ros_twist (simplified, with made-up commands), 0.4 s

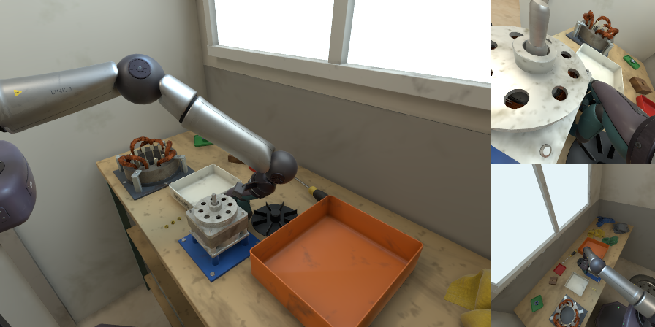R 535 -167 826, -20 -2 -98, -11 99 0, 8, tips 17 31 106, 18 63 108, 6 43 74, -10 40 66, -21 39 60. Base. Camera 221 -652 1360, 51 69 -51, 78 -62 -5

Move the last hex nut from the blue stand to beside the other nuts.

twist: {linear: {x: 0.000, y: 0.000, z: -0.007}, angular: {x: 0.00, y: 0.00, z: 0.00}}
gripper: {position: 0.008}
thumb: {thumb_x: 0.000, thumb_y: 0.000, thumb_z: 0.000}
index: {index_x: 0.000, index_y: 0.000, index_z: 0.000}
middle: {middle_x: 0.000, middle_y: 0.000, middle_z: 0.000}
ring: {ring_x: 0.000, ring_y: 0.000, ring_z: 0.000}
little: {little_x: 0.000, little_y: 0.000, little_z: 0.000}
cmd_vel: {linear: {x: 0.000, y: 0.000}, angular: {z: 0.000}}
